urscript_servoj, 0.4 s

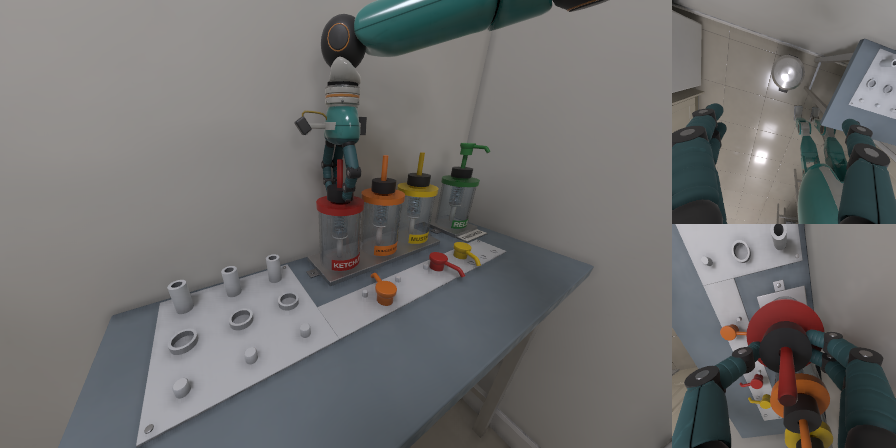R joints 87 82 -81 95 99 -78 54, 477 -378 176, 0 2 -100, 92 -39 -1, 44, tips 0 -30 145, 12 31 146, -12 31 146. L joints 116 74 -86 88 -68 97 -51, 490 290 369, 0 0 -100, 0 -100 0, 126, tips 0 75 145, 12 -74 147, -12 -74 147. Torso joints 473. Base. Head -45 24. Camera 174 -65 295, 65 -64 -41, -70 -71 0
servoj([1.5135, 1.4394, -1.4090, 1.6591, 1.7352, -1.3609, 0.9381]) # right
rq_move(165) # right
set_thumb([0.000, -0.030, 0.145]) # right
set_index([0.012, 0.031, 0.146]) # right
set_middle([-0.012, 0.031, 0.146]) # right
servoj([2.0301, 1.2997, -1.4996, 1.5365, -1.1854, 1.7009, -0.8974]) # left
rq_move(0) # left
set_thumb([0.000, 0.075, 0.145]) # left
set_index([0.012, -0.074, 0.147]) # left
set_middle([-0.012, -0.074, 0.147]) # left
set_torso([0.473])
set_base([0.000, 0.000, 0.0000])
set_head([-0.7791, 0.4177])

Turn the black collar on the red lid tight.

servoj([1.5146, 1.4408, -1.4084, 1.6565, 1.7397, -1.3657, 0.9453]) # right
rq_move(158) # right
set_thumb([0.000, -0.033, 0.145]) # right
set_index([0.012, 0.033, 0.146]) # right
set_middle([-0.012, 0.034, 0.147]) # right
servoj([2.0309, 1.2999, -1.4994, 1.5375, -1.1853, 1.7012, -0.8964]) # left
set_base([0.000, 0.000, -0.0001])
set_head([-0.7772, 0.4186])
